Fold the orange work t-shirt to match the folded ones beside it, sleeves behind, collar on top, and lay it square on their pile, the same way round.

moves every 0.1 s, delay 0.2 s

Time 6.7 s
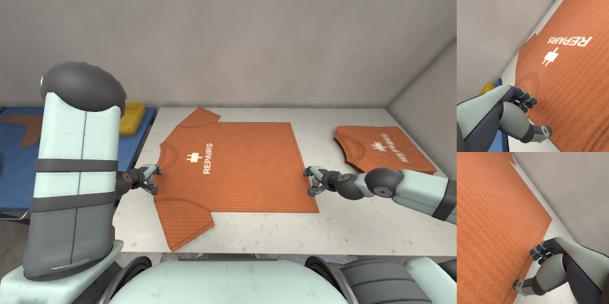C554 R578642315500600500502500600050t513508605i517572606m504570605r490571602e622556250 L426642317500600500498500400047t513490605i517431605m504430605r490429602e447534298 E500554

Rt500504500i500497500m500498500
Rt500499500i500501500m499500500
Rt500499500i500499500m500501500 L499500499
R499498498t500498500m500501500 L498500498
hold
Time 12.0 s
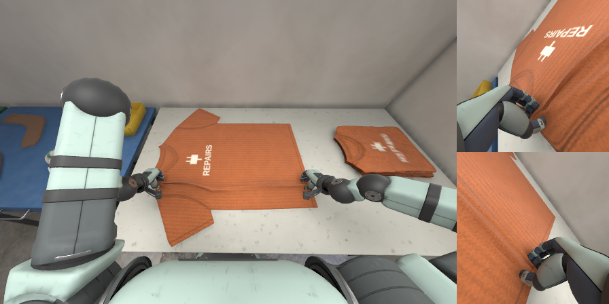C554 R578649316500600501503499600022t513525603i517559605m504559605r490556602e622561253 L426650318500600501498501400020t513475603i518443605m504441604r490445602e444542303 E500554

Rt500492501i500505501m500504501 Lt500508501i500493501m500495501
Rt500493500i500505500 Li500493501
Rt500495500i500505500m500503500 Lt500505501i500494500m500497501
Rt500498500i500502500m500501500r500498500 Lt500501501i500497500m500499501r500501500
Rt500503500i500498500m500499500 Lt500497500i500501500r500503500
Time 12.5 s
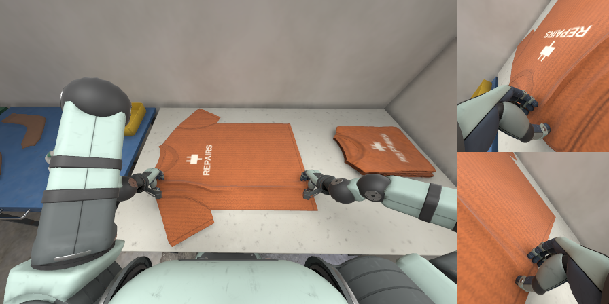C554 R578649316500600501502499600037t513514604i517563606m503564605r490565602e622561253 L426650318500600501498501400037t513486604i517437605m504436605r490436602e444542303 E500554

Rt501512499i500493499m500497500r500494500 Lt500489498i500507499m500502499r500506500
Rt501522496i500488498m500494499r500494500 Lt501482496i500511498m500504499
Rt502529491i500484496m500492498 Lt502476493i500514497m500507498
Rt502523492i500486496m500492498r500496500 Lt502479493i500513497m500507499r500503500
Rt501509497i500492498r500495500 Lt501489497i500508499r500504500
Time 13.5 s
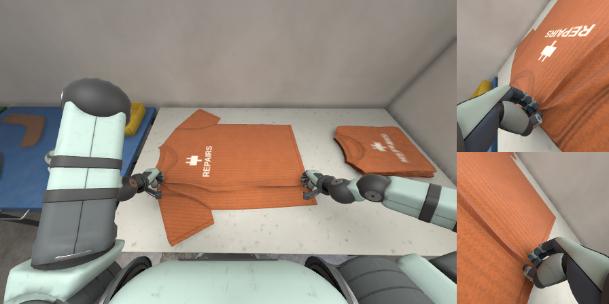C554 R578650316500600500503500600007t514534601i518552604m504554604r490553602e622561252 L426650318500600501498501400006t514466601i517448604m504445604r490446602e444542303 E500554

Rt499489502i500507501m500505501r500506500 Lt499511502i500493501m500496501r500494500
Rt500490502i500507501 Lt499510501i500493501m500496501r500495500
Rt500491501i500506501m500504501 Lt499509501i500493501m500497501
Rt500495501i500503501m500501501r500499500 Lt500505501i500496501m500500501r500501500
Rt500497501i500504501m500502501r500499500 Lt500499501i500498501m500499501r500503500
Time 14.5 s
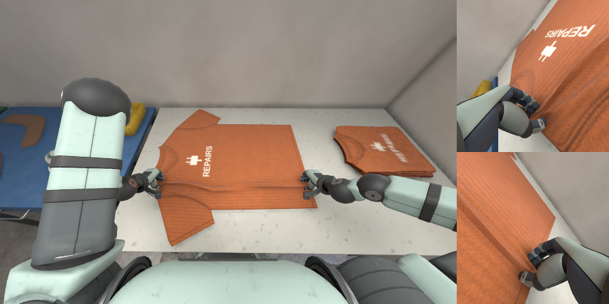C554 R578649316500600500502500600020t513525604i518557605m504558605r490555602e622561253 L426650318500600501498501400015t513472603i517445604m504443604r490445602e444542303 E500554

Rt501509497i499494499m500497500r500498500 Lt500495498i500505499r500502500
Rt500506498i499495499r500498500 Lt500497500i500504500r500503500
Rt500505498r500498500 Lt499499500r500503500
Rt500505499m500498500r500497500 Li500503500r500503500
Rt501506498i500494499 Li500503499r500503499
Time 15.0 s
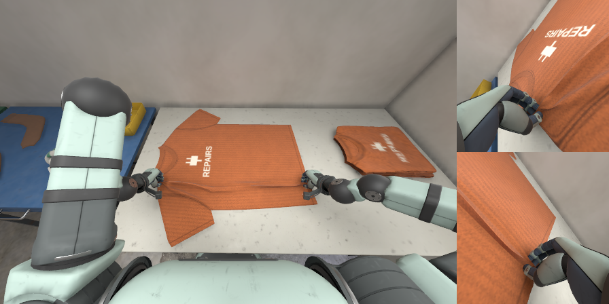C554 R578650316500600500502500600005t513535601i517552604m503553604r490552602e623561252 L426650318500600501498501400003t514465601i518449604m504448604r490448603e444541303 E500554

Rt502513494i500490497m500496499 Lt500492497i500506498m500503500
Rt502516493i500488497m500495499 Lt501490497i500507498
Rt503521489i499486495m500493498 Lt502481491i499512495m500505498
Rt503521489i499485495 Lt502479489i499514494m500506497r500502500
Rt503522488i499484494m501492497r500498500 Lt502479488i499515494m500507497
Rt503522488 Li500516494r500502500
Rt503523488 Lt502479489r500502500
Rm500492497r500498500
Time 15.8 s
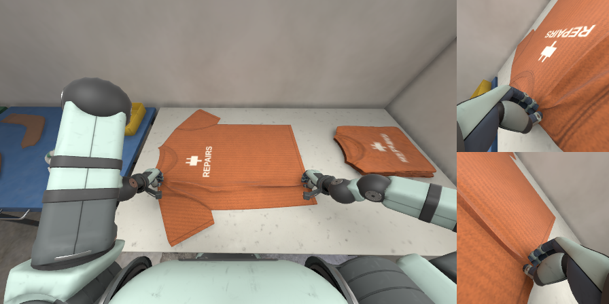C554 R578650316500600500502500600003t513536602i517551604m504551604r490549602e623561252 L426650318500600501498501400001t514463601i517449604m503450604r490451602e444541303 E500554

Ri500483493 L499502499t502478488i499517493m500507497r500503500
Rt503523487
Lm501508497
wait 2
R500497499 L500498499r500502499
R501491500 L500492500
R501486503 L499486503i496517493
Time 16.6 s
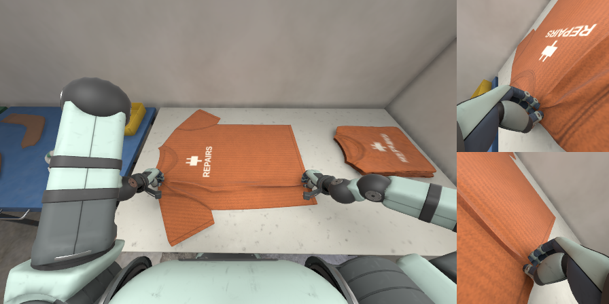C554 R578649316500600500502500600002t513536602i517551605m504551604r490547602e623561253 L426650318500600501498501400001t516463602i521450605m504450604r489452603e444541303 E500554

R501482504 L498482504t501477487
R501480506 L498480506
R501479508t503523487 L498479507i499518493r500501500
R500478510 L499479510500500501500e519486490
R500478512 L499478512m500508497e520487489
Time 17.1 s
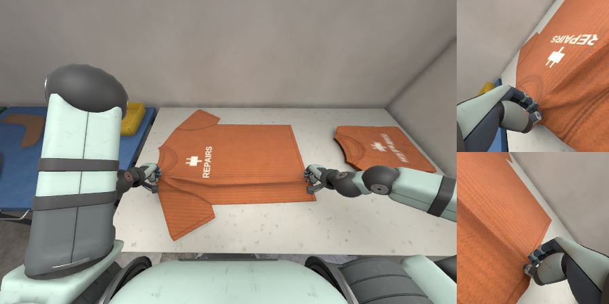C554 R579642318500600500502500600002t513536602i517551605m503551605r490547602e621556252 L426642320500600500498500400001t515463602i517449605m504451604r489454602e447535299 E500554

R500478513 L499478513t501476487r500501500e513485487
R500479513 L499479513e504482485
R500480513 L498480513t500475487m500509496r500501500e503484486
R500481514 L498481513m500510496e502486487
R500482513 L499483513t500475486e499487488
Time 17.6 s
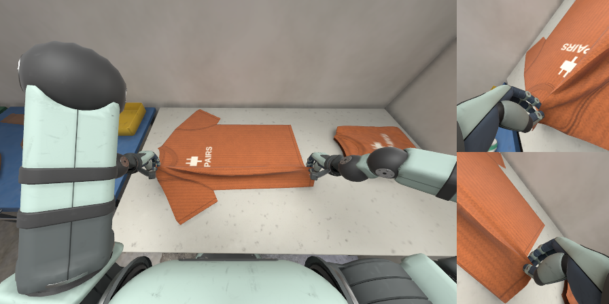C554 R579631325500600500502500600002t513536602i517551605m503551605r490547602e618547255 L426631327500600500498500400001t517464602i523451605m504450605r489455602e453526292 E500554

R500484512 L500484512i494518492r500501500e499489490
R499486511 L499486511t500474486e502493493
R499488509 L499488509
R499492505 L499493505i491516493r500501500
Lt501473485m499511495
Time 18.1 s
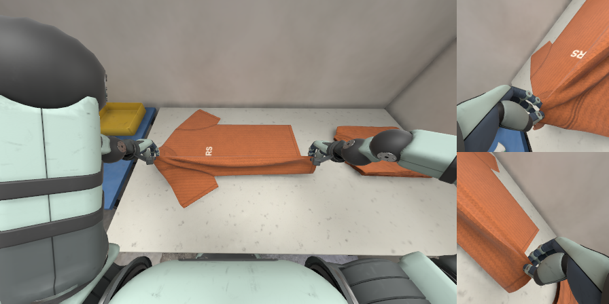C554 R579623332500600500502500600002t513536602i517551605m503551605r490547602e614541257 L426623334500600500498500400001t516464603i525452605m504449606r489456602e454520286 E500554

Li493518492
Li498520491m500511495
hold
Lt504474485
hold
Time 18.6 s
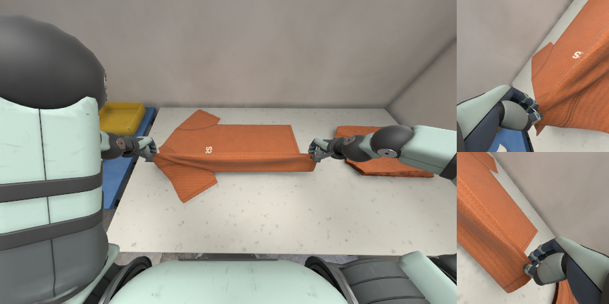C554 R579622333500600500502500600002t513536602i517551605m503551605r490547602e613539258 L426622334500600500497500400000t513463603i518450606m503451606r489457602e455519285 E500554

R500500499
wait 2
Lr500501500
hold
R500497500 L499498501
R500493503 L500494504
R499489508 L500489508
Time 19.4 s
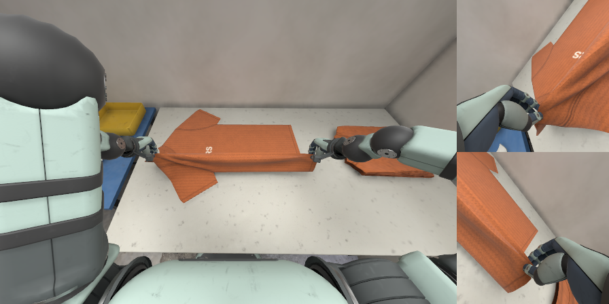C554 R579622333500600500502500600002t513536602i517551605m503551605r490547602e613539258 L426622334500600500497500400001t513463603i519450606m503450606r489458602e455519286 E500554

R499485511 L499485511
R499482514 L499483514500499500500e497493492
R500481515 L499482515e493491491
R499479516 L499480516
R499478517 L499478517
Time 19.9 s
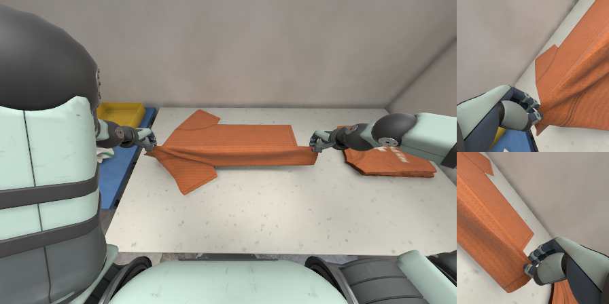C554 R579616338500600500502500600002t513536602i517551605m503551605r490547602e610536259 L426615340500600500498500400001t513463603i519450606m503450606r489458602e455517283 E500554

R499478518 L499478518
R500478518 L499477518
R500477519 L500477518
R500476518 L500477518
R499477518 L499478518
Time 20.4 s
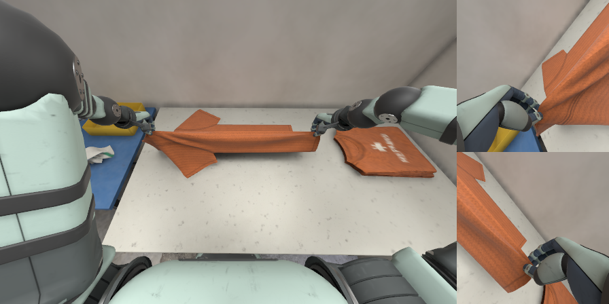C554 R580605348500600500502500600002t513536602i517551605m503551605r490547602e605530263 L426605350500600500498500400000t513463603i519450606m503450606r489458602e454515280 E500554

R499478517 L499478517
R500480516 L499480516
R500480515 L500481515
R500482514 L500483513
R500485511 L500485511
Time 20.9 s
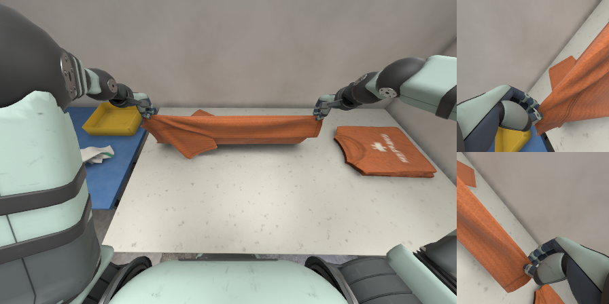C554 R580594357500600500502500600002t513536602i517551605m503551605r490547602e599526268 L426594360500600500498500400000t513463603i519450606m503450606r489458602e453514279 E500554

R500488508 L499488508
L499493504
R499497500
R499499499
hold
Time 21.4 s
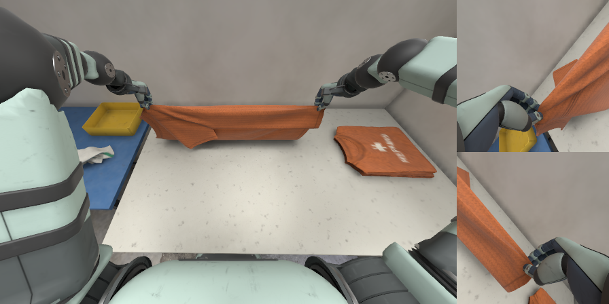C554 R580588362500600500502500600002t513536602i517551605m503551605r490547602e594524271 L427588364500600500498500400000t513463603i519450606m503450606r489458602e451514280 E500554

hold
hold
hold
hold
hold
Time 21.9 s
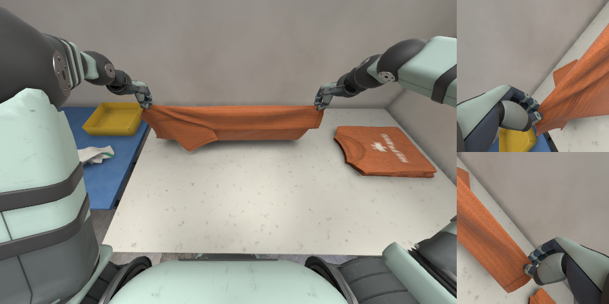C554 R580588362500600500502500600002t513536602i517551605m503551605r490547602e594524271 L427588364500600500498500400000t513463603i519450606m503450606r489458602e451514280 E500554

hold
hold
hold
hold
hold
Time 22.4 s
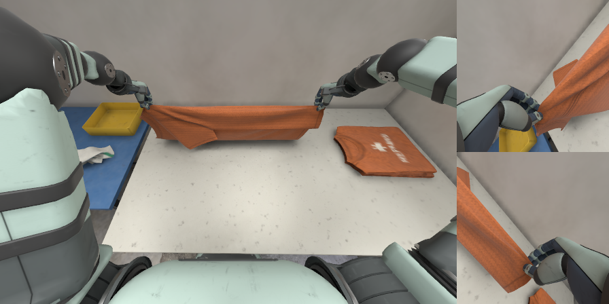C554 R580588362500600500502500600002t513536602i517551605m503551605r490547602e594524271 L427588364500600500498500400000t513463603i519450606m503450606r489458602e451514280 E500554

hold
hold
R500504499 L499504499
R500509500e504508505 L499509500
R500513500e505509506 L500514500
R500515499e504508505 L500515499
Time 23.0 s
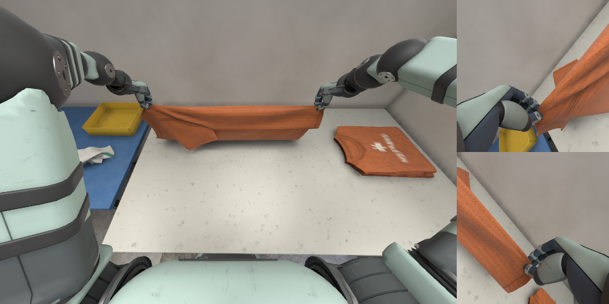C554 R580589362500600500502500600002t513536602i517551605m503551605r490547602e594525271 L427589364500600500498500400000t513463603i519450606m503450606r489458602e451515280 E500554

R499515494e505506501 L499516495
R499514489e507505498 L499515489
R499511483e509504493 L499512483
R500509480e510503490 L499509480
R500509478e511503488 L499508478
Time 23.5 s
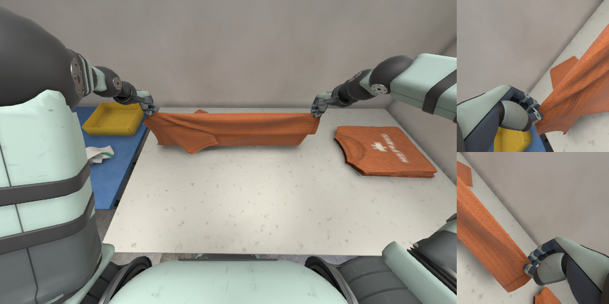C554 R580597361500600500502500600002t513536602i517551605m503551605r490547602e598528271 L427597363500600500498500400000t513464603i519450606m503450606r489458602e452516282 E500554

R499508478e510503488 L499508478
R499509478e510504488 L499510478
R499510478e510505489 L499511479
R499511480e510505490 L499512480
R500512481e510506491 L499513481
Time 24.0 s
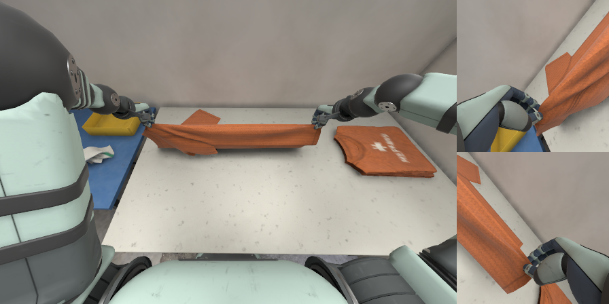C554 R580602351500600500502500600002t513536602i517551605m503551605r490547602e603530265 L426602353500600500498500400000t513464603i519450606m503450606r489458602e454514279 E500554

R500513482e509506493 L499513482
R499512483 L499513483
R499512484 L498512485
R499511486 L498511487
R499509488 L499510488
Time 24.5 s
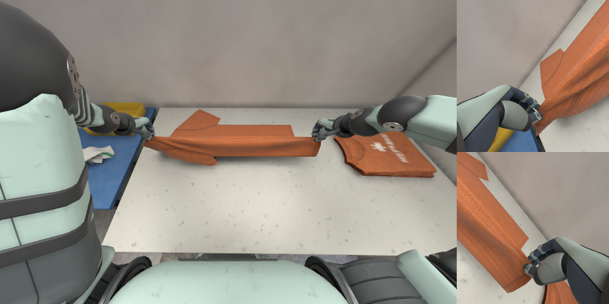C554 R580609341500600500502500600002t513536602i517551605m503551605r490547602e608533260 L426609343500600500498500400000t513464603i519450606m503450606r489458602e455514279 E500554

R499507490 L499508490
L499504493
hold
hold
hold
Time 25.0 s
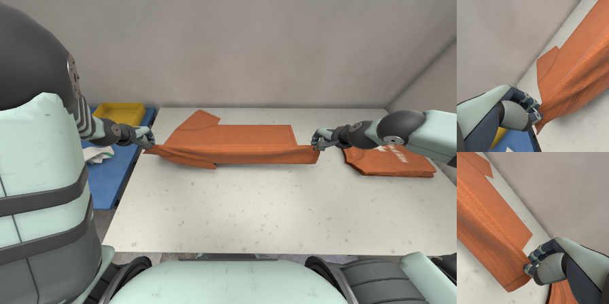C554 R579614336500600500502500600002t513536602i517551605m503551605r490547602e611536258 L426613338500600500498500400000t513464603i519450606m503450606r489458602e454514279 E500554

L499500499
hold
hold
hold
hold
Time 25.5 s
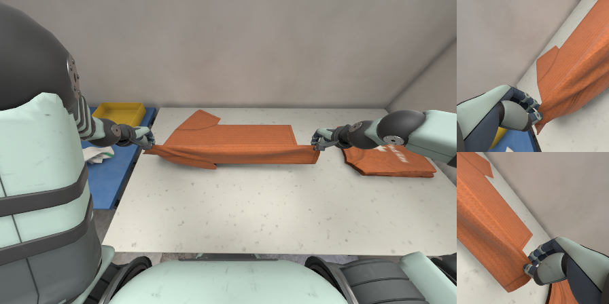C554 R579613336500600500502500600002t513536602i517551605m503551605r490547602e611536258 L426613338500600500498500400000t513464603i519450606m503450606r489458602e454514279 E500554

hold
L499499500
R500499501 L499499502 B498500500
R500499504 L499500504 B495500500
R499499506 L499500506 B492500500
R499498508 L499499508 B490500500
R499498511 L499499511 B488500500
R499499513 L499499514 B486500500
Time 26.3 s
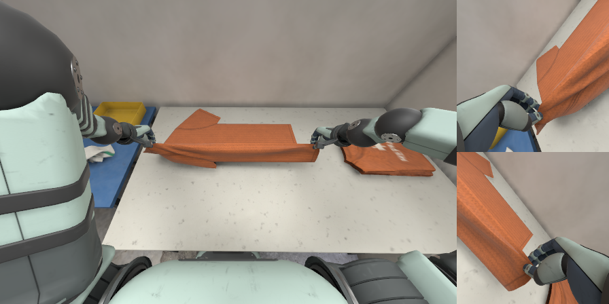C554 R579614338500600500502500600002t513536602i517551605m503551605r490547602e610535259 L426614341500600500498500400000t513464603i519450606m503450606r489458602e454515280 E500554

R499500515 L499499515 B485500500
R500499515 L499499514 B485500500
R499499515 L499499514 B484500500
R499499514 L499500514 B485500500
R499499513 L499499513 B486500500
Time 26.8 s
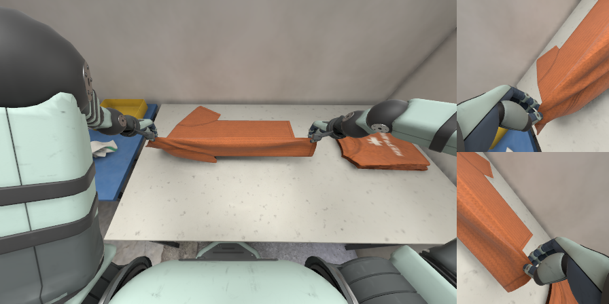C554 R580614346500600500502500600002t513536602i517551605m503551605r490547602e607534266 L426613348500600500498500400000t513464603i519450606m503450606r489458602e453517284 E500554

R499498511 L499499511 B488500500
R500499509 L499500510 B490500500
R500499506 L499500507 B493500500
R499499504 L499499504 B495500500
hold
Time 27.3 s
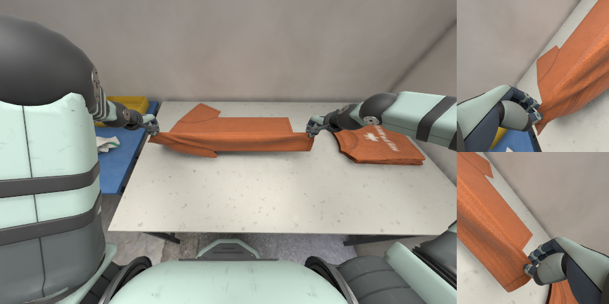C554 R580613353500600500502500600002t513536602i517551605m503551605r490547602e603534271 L426613355500600500498500400001t513464603i519450606m503450606r489458602e452520287 E500554

hold
R500499498
hold
hold
hold
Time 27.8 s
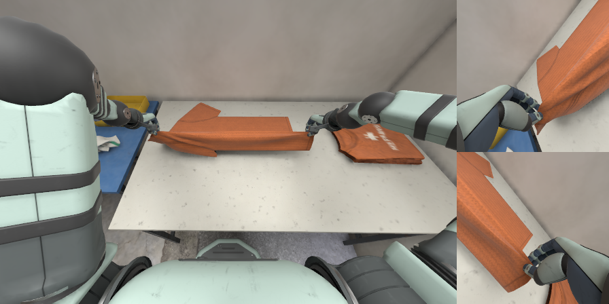C554 R580614354500600500502500600002t513536602i517551605m503551605r490547602e603534271 L426613356500600500498500400001t513464603i519450606m503450606r489458602e452520286 E500554

R499503496 L499504496
R499508493 L499509493
R499512491 L499513491
R499513490 L499513490
R499515488 L499515488
R499515486 L499516486
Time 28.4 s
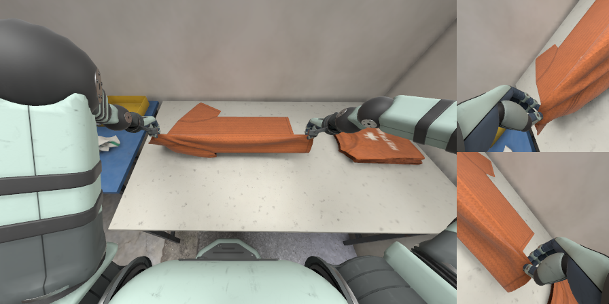C554 R579617352500600500502500600002t513536602i517551605m503551605r490547602e604535270 L426617354500600500498500400001t513464603i519450606m503450606r489458602e451521287 E500554

R499515484 L499516484
R499515482 L499515482
R499514480 L499514480
R499513478 L499514479
R499512479 L499513479
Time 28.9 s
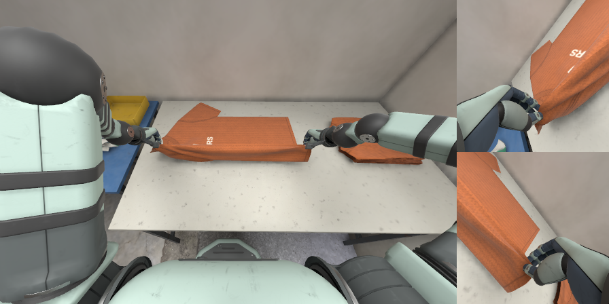C554 R579625345500600500502500600002t513536602i517551605m503551605r490547602e607538269 L426625347500600500498500400001t513464603i519451606m503450606r489458602e451523289 E500554

R500513479 L499514479
R500513480 L499514479
R499513480 L499514480
R499512480 L498513480
R499510481e510513490 L499511481500501499500
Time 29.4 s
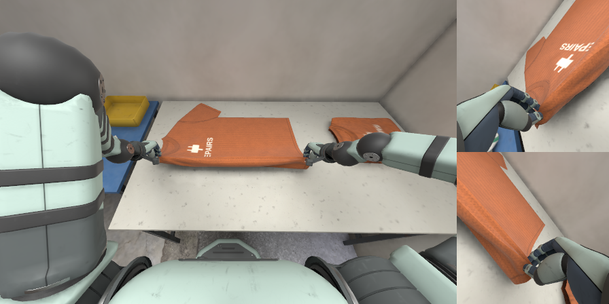C554 R579632334500600500502500600002t513536602i517551605m503551605r490547602e612542264 L426632336500600500498500400001t513464603i519451606m503450606r489458602e448524291 E500554

R500509482e510513489 L499510482
R499508483e508511491 L499509483
R500506485e506508492 L499507485
R500505487e505507493 L499505488
R500503492e503504496 L499503492
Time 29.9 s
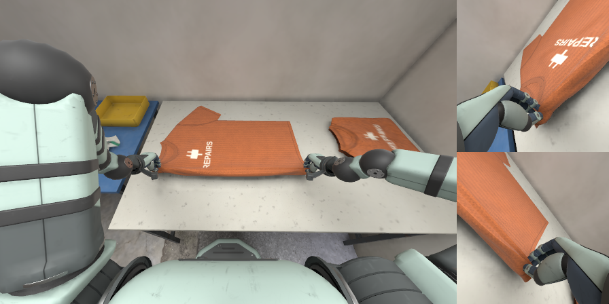C554 R579638325500600500502500600002t513536602i517551605m503551605r490547602e617548259 L425638327500600500498500400001t513464603i519451606m503450606r489458602e443526293 E500554

Re501501499
hold
hold
hold
hold
hold
